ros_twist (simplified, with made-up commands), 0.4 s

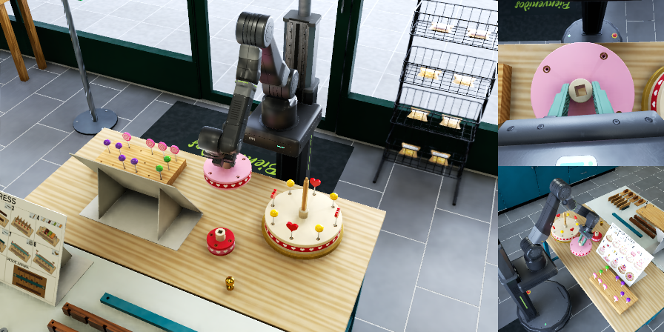R 431 -48 166, -52 -5 -85, -10 100 0, 33. Base. Camera 1646 633 1346, -68 -33 -65, -43 90 -1

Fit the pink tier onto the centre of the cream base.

twist: {linear: {x: 0.023, y: 0.197, z: 0.135}, angular: {x: 0.00, y: 0.01, z: -0.14}}
gripper: {position: 0.023}
cmd_vel: {linear: {x: 0.000, y: 0.000}, angular: {z: 0.000}}
